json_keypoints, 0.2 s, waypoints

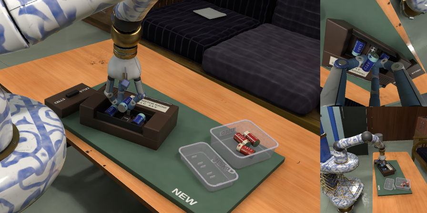R 463 248 558, 4 6 -100, -60 80 3, 14, tips 0 -25 147, 5 9 144, -5 9 144. Base. Camera 29 -635 1164, 45 72 -53, 87 -48 10
{"arm": {"points": [458.6, 240.0, 677.2, 473.3, 233.7, 557.1, 452.6, 261.3, 558.0], "thumb": [0.0, -25.4, 146.8], "index": [5.0, 8.7, 143.7], "middle": [-5.4, 8.7, 143.6]}, "base": [0.0, 0.0, 0.000]}

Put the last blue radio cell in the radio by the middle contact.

{"arm": {"points": [458.5, 240.1, 676.4, 468.2, 239.9, 556.4, 456.0, 255.8, 557.1], "thumb": [0.0, -2.9, 136.3], "index": [-11.5, -6.8, 129.3], "middle": [11.1, -5.8, 130.1]}, "base": [0.1, 0.0, 0.000]}
